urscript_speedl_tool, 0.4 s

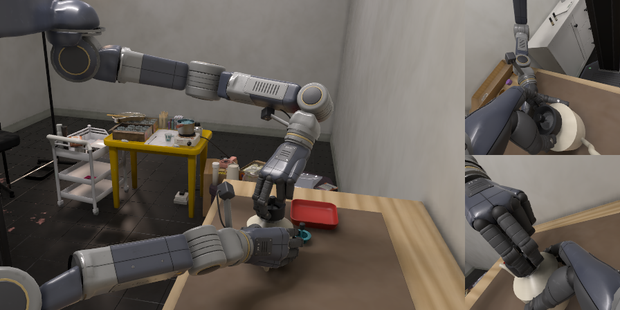R 101 465 759, 9 42 90, 100 -1 -10, 94, tips 15 -7 124, 21 103 125, 4 101 126, -13 98 122, -28 99 105. L 103 404 765, 1 100 0, 63 -1 78, 51, tips 16 -13 124, 23 -79 125, 5 -78 125, -10 -42 56, -22 -42 51. Base. Camera 1388, 2 36 93, 100 -5 0

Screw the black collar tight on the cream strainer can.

speedl(in_tool([0.000, 0.000, 0.000, 0.00, 0.00, 0.00]), a=5) # right
rq_move(45) # right
set_thumb([0.000, -0.003, 0.002]) # right
set_index([0.000, 0.000, 0.000]) # right
set_middle([-0.001, -0.003, -0.001]) # right
set_ring([0.000, 0.000, 0.000]) # right
set_little([0.000, 0.000, 0.000]) # right
speedl(in_tool([0.001, 0.000, 0.000, 0.01, 0.00, 0.20]), a=5) # left
rq_move(93) # left
set_thumb([-0.002, 0.036, 0.001]) # left
set_index([0.001, -0.026, 0.001]) # left
set_middle([0.000, -0.023, 0.001]) # left
set_ring([0.000, 0.000, 0.000]) # left
set_little([0.000, 0.000, 0.000]) # left
set_base([0.000, 0.000, 0.000])
